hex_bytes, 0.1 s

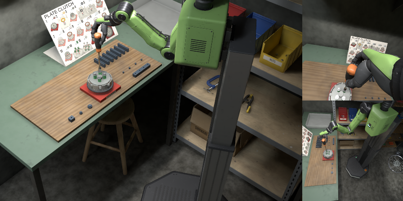R -208 1156 1635, -29 94 -20, -56 0 83, 48, tips 15 15 125, 24 78 125, 6 78 125, -10 40 66. Base. Camera 2317, 3 69 73, 100 -4 0

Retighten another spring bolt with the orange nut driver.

80080080080080080093480181D8018007DE8008007DD800800800800800800800
